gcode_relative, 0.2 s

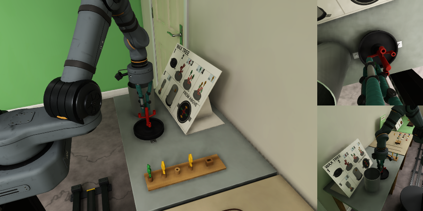R 430 283 879, -1 -1 -100, 48 -88 1, 14. Base. Camera 308 -492 1389, 20 82 -54, 96 -28 -7

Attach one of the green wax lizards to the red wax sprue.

G91 G1 X0.1 Y0.2 Z-2.2 A0.0 B0.0 C0.0 S8.8
